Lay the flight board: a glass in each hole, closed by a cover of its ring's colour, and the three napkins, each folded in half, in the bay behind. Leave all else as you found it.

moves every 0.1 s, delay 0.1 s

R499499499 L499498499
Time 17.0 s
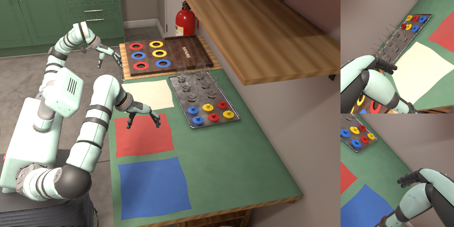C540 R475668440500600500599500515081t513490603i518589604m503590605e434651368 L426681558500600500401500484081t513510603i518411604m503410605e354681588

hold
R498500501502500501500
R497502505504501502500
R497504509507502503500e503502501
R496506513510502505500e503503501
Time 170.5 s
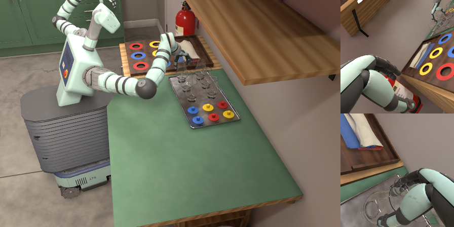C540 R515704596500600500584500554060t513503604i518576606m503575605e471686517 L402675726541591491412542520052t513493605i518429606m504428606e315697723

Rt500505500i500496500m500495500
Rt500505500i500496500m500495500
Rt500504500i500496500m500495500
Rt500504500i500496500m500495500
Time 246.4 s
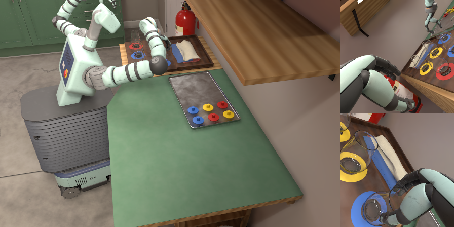C540 R488703638500600500584500554050t512506604i518568605m503569605e484679554 L402675726541591491412542520052t513493605i518429606m504428606e315697723

Rt500492500i500511500
Rt500497500
hold
hold
R500493498
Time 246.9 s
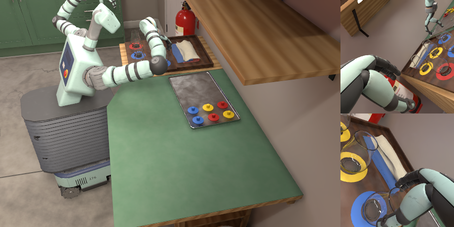C540 R488703638500600500584500554067t512499605i518578605m503578605e484679554 L402675726541591491412542520052t513493605i518429606m504428606e315697723

R500486498
R499480499
R499476498
R503473492e498494498
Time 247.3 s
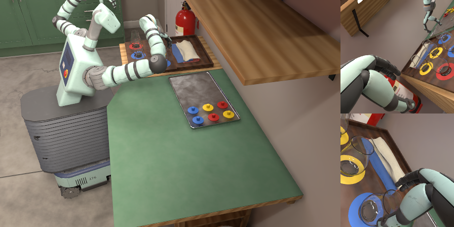C540 R488697638500600500584500554066t512500605i518579605m503578605e483675555 L402675726541591491412542520052t513493605i518429606m504428606e315697723

R508473484
R514480474t500501500
R518488466t500503500i500497500m500497500
R521495461i500498500m500499500
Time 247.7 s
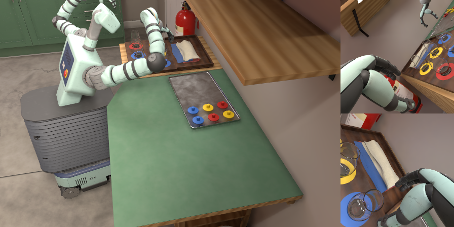C540 R493688630500600500584500554066t512500605i518578605m503578605e481674546 L402675726541591491412542520052t513493605i518429606m504428606e315697723

R522500460t501507501i500495501m500497500
R521502460t500504500i500496500m500496500
R521503460t500504500i500496500m500495500
R521504460m500495500
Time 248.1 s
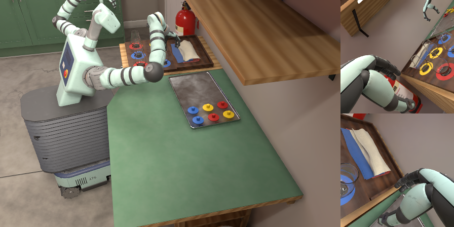C540 R503688612500600500584500554056t513506605i518573606m503574605e477679531 L402675726541591491412542520052t513493605i518429606m504428606e315697723

R521505460t500505500i500496500m500495500
R521505460t500503500i500496500m500495500
R521505460t500503500i500496500m500495500
R521505460t500504500i500496500m500495500
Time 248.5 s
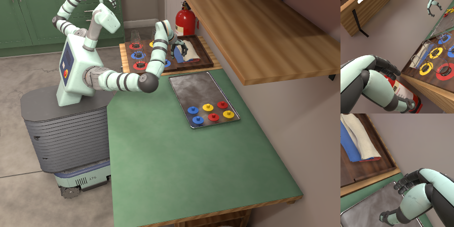C540 R512691595500600500584500554047t513509605i518569606m503568605e471682518 L402675726541591491412542520052t513493605i518429606m504428606e315697723

R521506461i500495500
R521506461t500504500
R521507461m500498500
R521508461m501500500
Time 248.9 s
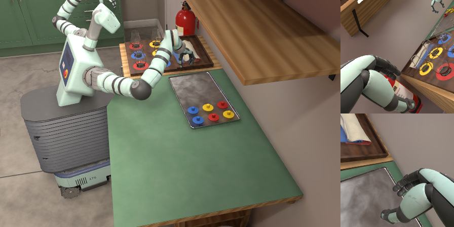C540 R522694577500600500584500554038t513513605i518564606m503564605e463683509 L402675726541591491412542520052t513493605i518429606m504428606e315697723

R521509461
R521510462m500501500
R520511462
R519513463
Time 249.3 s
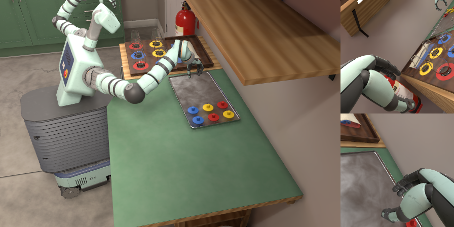C540 R531699560499600500584500554037t513514605i518564606m504564605e458683504 L402675726541591491412542520052t513493605i518429606m504428606e315697723

R519514464
R518515466
R516516469
R514517473
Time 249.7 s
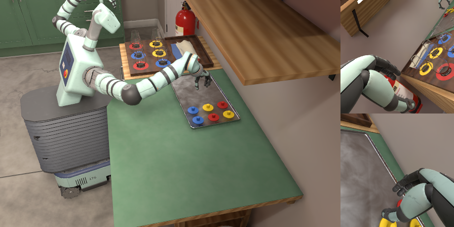C540 R540706544499600500584500554037t513514605i518564606m503565605e457684503 L402675726541591491412542520052t513493605i518429606m504428606e315697723

R512518477
R509518483
R506518488
R502517493
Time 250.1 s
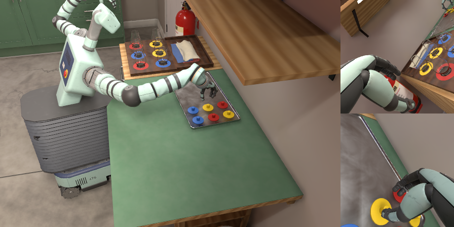C540 R545715535500600500584500554037t513514605i518564606m503565605e457686503 L402675726541591491412542520052t513493605i518429606m504428606e315697723

R499515497
R499512500
R499509500
R499505500
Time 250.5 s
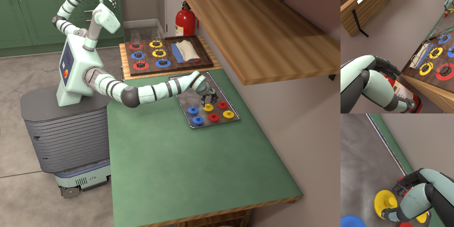C540 R545722534500600500584500554037t513514605i518564606m503565605e456686502 L402675726541591491412542520052t513493605i518429606m504428606e315697723

hold
hold
hold
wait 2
R498498501
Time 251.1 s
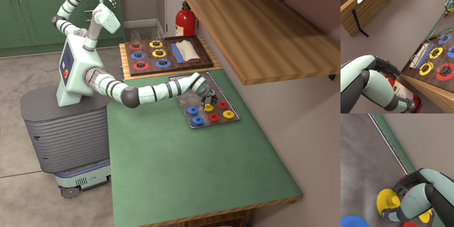C540 R545723534500600500584500554037t513514605i518564606m503565605e456686502 L402675726541591491412542520052t513493605i518429606m504428606e315697723

hold
hold
hold
R500498499t500501500i500498500
R500498498t500506499i500496499m500498499
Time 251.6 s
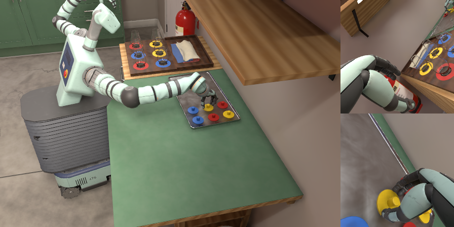C540 R545723534500600500584500554037t513514605i518563606m503565605e456686502 L402675726541591491412542520052t513493605i518429606m504428606e315697723

Rt500503500i500497500m500498500
Rt500505500i500495500m500495500
Rt500504500
Rm500495500
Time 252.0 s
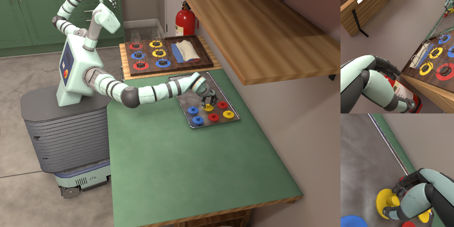C540 R545723534500600500584500554027t513520605i517558605m503560605e456686502 L402675726541591491412542520052t513493605i518429606m504428606e315697723

Rt500503500i500497500m500499500
Rt500507499i500495499m500498500
Rt500504500i500495500m500496500
Rt500504500i500495500m500495500
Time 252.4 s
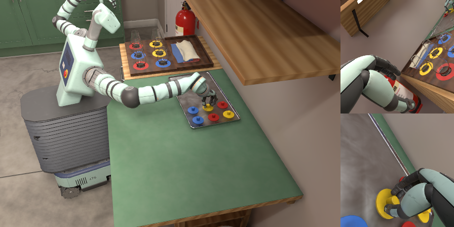C540 R545723534500600500584500554018t513525604i517553605m503557605e456686502 L402675726541591491412542520052t513493605i518429606m504428606e315697723

Rt500503500i500496500m500495500
Rt500503500i500495500m500495500
Rt499500500i500498500m500495500
Rt500499500i500501500m500495500
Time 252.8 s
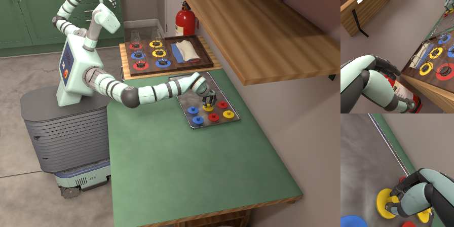C540 R545723534500600500584500554012t513526605i518550606m503551605e456686502 L402675726541591491412542520052t513493605i518429606m504428606e315697723

Ri500501500m500495500
Rt500504499i500497499m500500499
R499499500t500509498i500493498m500500499
Rt501512497i500492498m500499499
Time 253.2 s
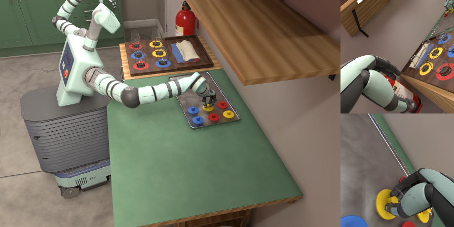C540 R545723534500600500584500554011t513526604i518549605m503550605e456686502 L402675726541591491412542520052t513493605i518429606m504428606e315697723

Rt501508498i500495499
hold
hold
R499493500
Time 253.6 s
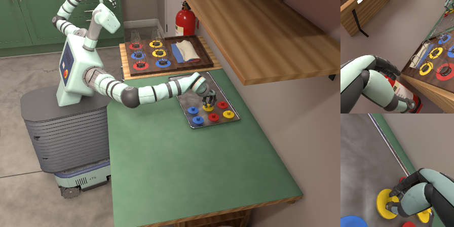C540 R545723534500600500584500554009t513528604i518548606m503550605e456686502 L402675726541591491412542520052t513493605i518429606m504428606e315697723

R499486500
R499480500
R498476503
R494473510
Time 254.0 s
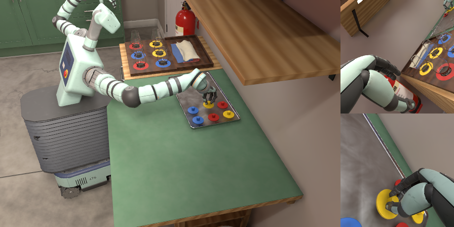C540 R545715535500600500584500554009t513528604i518549606m503550605e457686503 L402675726541591491412542520052t513493605i518429606m504428606e315697723

R491473517
R487474525
R483476531
R479479534t501508497i499494497m500496498
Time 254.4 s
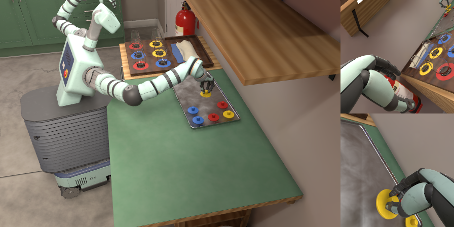C540 R540705545500600499584500554009t513528604i518549606m503550605e458684504 L402675726541591491412542520052t513493605i518429606m504428606e315697723

R476481535501499500500t501509497i499493497
R474483534501498500500t501510497
R473485534
R473487534500498500500
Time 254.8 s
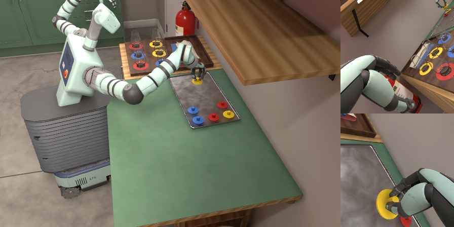C540 R530698561500600500583500555008t513528604i518548605m503550605e458683505 L402675726541591491412542520052t513493605i518429606m504428606e315697723

R472488533
R472488534501498501500
R472489535501498501500e512500511
R472490535501498500500e514499514
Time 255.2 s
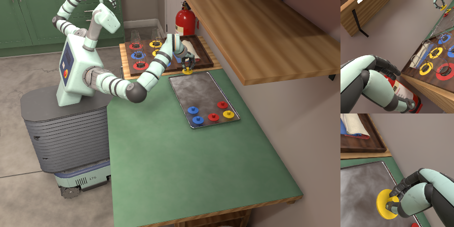C540 R518693577500600500582500558008t513528604i518548605m503550605e462683508 L402675726541591491412542520052t513493605i518429606m504428606e315697723

R473491535500498500500e516499517
R474492536500498501500
R475493537501498501500
R477494538501498500500
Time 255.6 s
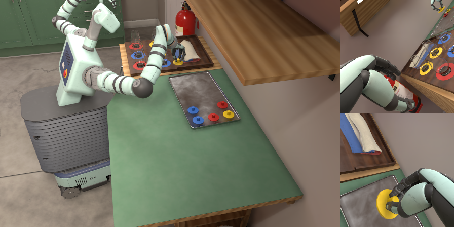C540 R507690593500600500580500560008t513528604i518548605m503550605e470682517 L402675726541591491412542520052t513493605i518429606m504428606e315697723

R479494539500498500500
R481495540500498500500
R482495541501498500500
R483496541501498500500
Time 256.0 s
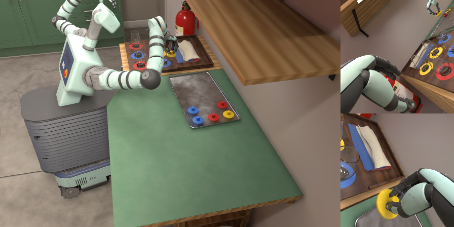C540 R498688612500600500578500562008t513528604i518548605m503550605e478679531 L402675726541591491412542520052t513493605i518429606m504428606e315697723

R483496541501498500500
R484496541500498500500
R484496541500498500500
R485496541501498500500
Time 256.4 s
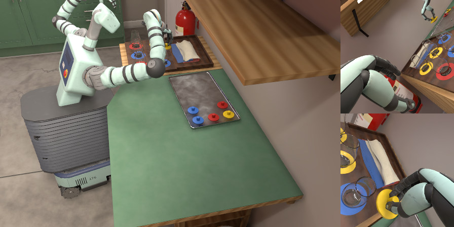C540 R492687631500600499577501564008t513528604i518548605m503550605e482675549 L402675726541591491412542520052t513493605i518429606m504428606e315697723

R486497540
R487498538501498500500
R489497536e500502538
R490497533
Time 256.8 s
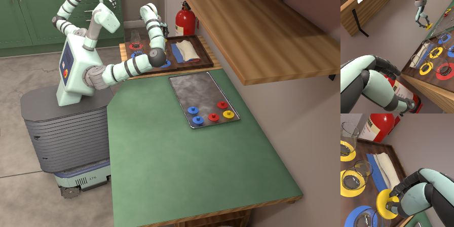C540 R487687649500600499575501566008t513528604i518548605m503550605e482672566 L402675726541591491412542520052t513493605i518429606m504428606e315697723

R491498530501499500500
R493498526501498500500t500509497m501496498
R494498522
R495498519501499499500t500508498i499494498m501497499
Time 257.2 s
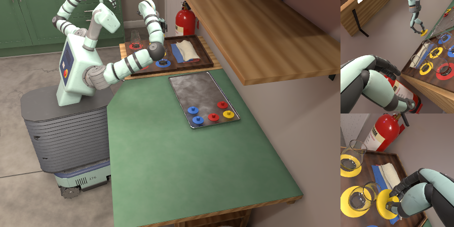C540 R484686661499600499574501567009t513528604i518548605m503549605e480672578 L402675726541591491412542520052t513493605i518429606m504428606e315697723

R496498516t500506498i500496498m500498499
R497499512
R498499509i500496499
R498498504500499500500
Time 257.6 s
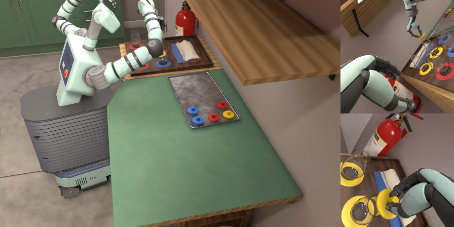C540 R483687668500600500574500568009t513527604i518548605m503550605e478672584 L402675726541591491412542520052t513493605i518429606m504428606e315697723

hold
hold
hold
hold
hold
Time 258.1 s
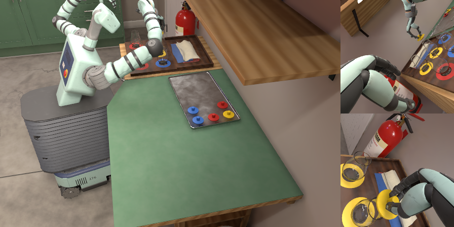C540 R482686668500600500573500568009t513527604i518548605m503550605e478672584 L402675726541591491412542520052t513493605i518429606m504428606e315697723

R500498498
R500498497
hold
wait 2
R498499504
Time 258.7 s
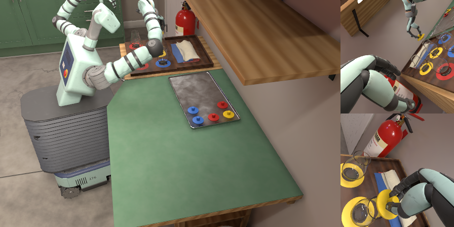C540 R483686668500600500573500568009t513527604i518548605m503550605e478672584 L402675726541591491412542520052t513493605i518429606m504428606e315697723

R496499510
R494498516
R493498520
R493499524
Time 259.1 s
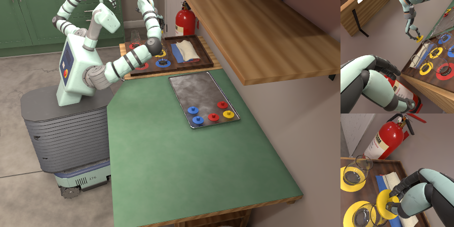C540 R481686674500600499573501568009t513527604i518548605m503550605e475671591 L402675726541591491412542520052t513493605i518429606m504428606e315697723

R492499528
R492499529t501508498i499494498m501497499
R493500528t501509498
R494501525t501510497i499493497m500496498
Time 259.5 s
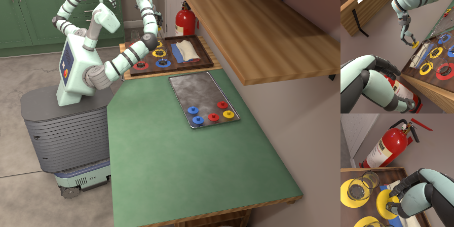C540 R478687686500600499573501568009t513527604i518548605m504550605e468671603 L402675726541591491412542520052t513493605i518429606m504428606e315697723

R495502521
R497504517
R497506513
R497506509t501506499i500496499m501498500
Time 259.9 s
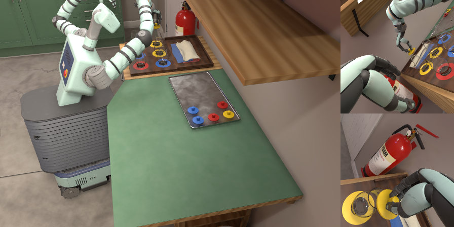C540 R477689696500600499573501568008t513528604i517548605m503549605e462672611 L402675726541591491412542520052t513493605i518429606m504428606e315697723

R498504506
R499501503
Rt500507498
hold
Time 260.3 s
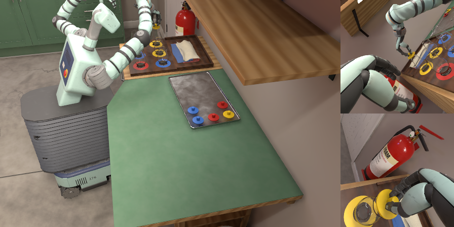C540 R476691699500600499573500568009t513527605i518548605m504550605e460673613 L402675726541591491412542520052t513493605i518429606m504428606e315697723

hold
R499501497
R498504497
R499507498
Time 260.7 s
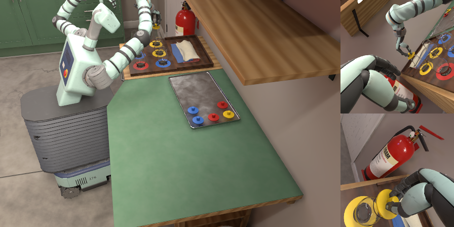C540 R476692699500600500573500568009t513527604i518548605m504550606e461674612 L402675726541591491412542520052t513493605i518429606m504428606e315697723

R499507498
R499505498
R499503498
hold
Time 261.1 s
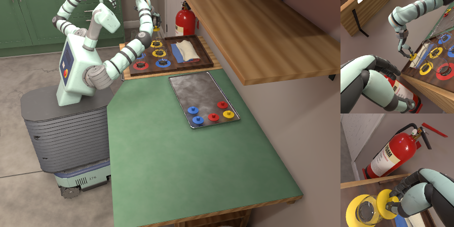C540 R476695699500600500573500568009t513527604i518548605m504550606e463676612 L402675726541591491412542520052t513493605i518429606m504428606e315697723

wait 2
Rt501505499i500496499
Rt500502500i500499500m500499500
Rt500499500i500501500m500501500
Rt500499500i500502500m500502500
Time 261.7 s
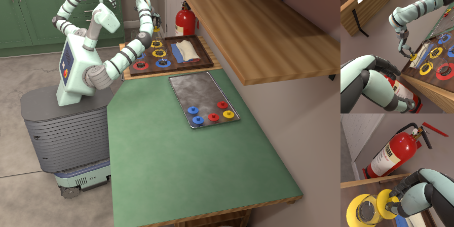C540 R476695699500600500573500568011t513526605i518549606m504550606e463676612 L402675726541591491412542520052t513493605i518429606m504428606e315697723

Rt500498500i500502500m500502500
Rt500498500i500503500m500503500
R500499498t500495500i500507500m500506500
Rt500490500i500512500m500511500
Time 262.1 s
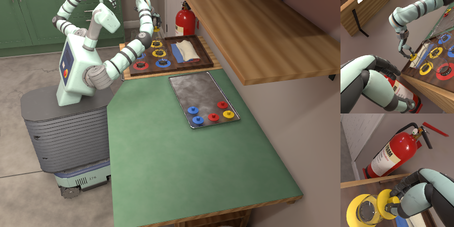C540 R476695699500600500573500568017t512524605i518552605m504554606e463676612 L402675726541591491412542520052t513493605i518429606m504428606e315697723

Ri500512500m500510500
hold
hold
hold
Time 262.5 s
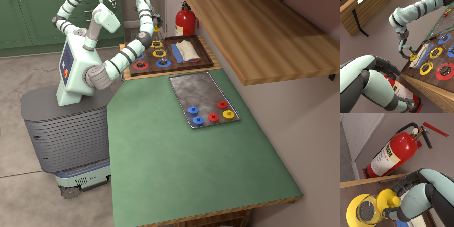C540 R476695699500600500573500568037t512515605i518564605m504564606e463676612 L402675726541591491412542520052t513493605i518429606m504428606e315697723

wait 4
R499492499
R499486498
R501482493
R505482486
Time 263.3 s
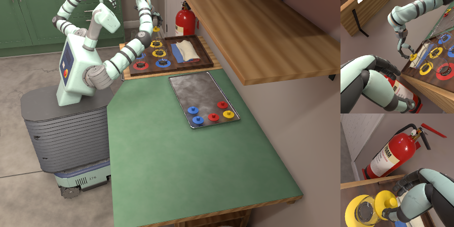C540 R476692698500600500573500568037t512515605i518564605m504564606e462673612 L402675726541591491412542520052t513493605i518429606m504428606e315697723

R511486477
R516492470
R520496464
R521497460500501500500
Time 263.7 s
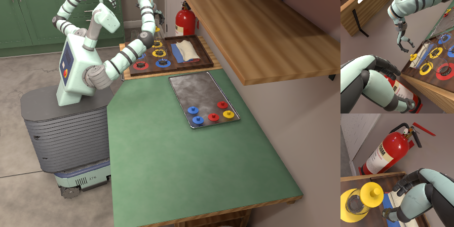C540 R482687688500600500573500568037t512515605i518564605m504564606e470673601 L402675726541591491412542520052t513493605i518429606m504428606e315697723

R522498459
R522499458
R522499458500501501500
R523499458500502501500
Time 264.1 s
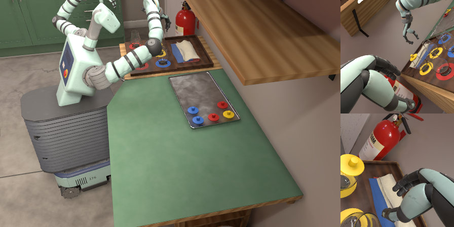C540 R492687670500600501574499567037t512515605i518564605m504564606e479675584 L402675726541591491412542520052t513493605i518429606m504428606e315697723

R523498458499502500500
R522499458499502500500
R522499458
R522499458500502500500
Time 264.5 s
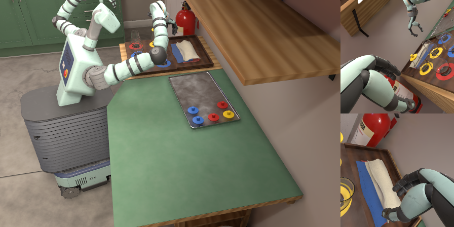C540 R502688652500600501576499565037t512515605i518564605m504564606e484677567 L402675726541591491412542520052t513493605i518429606m504428606e315697723

R523499458
R523499459499502500500
R522499459e501510473
R522499458500502500500e500511473
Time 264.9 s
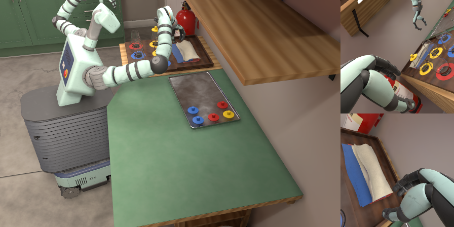C540 R512688634500600500577500563037t512515605i518564605m504564606e484681553 L402675726541591491412542520052t513493605i518429606m504428606e315697723

R523500458500502500500
R522499458499502500500
R522500458
R522500459500502500500
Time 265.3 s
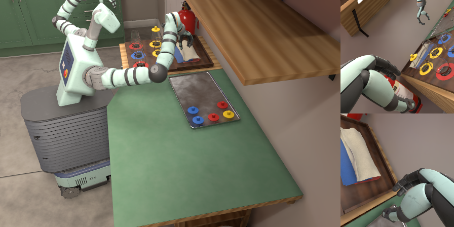C540 R522688615500600500579500561037t512515605i518564605m504564606e482684540 L402675726541591491412542520052t513493605i518429606m504428606e315697723

R523502459
R522503459500502500500
R522504459
R522506459499502500500
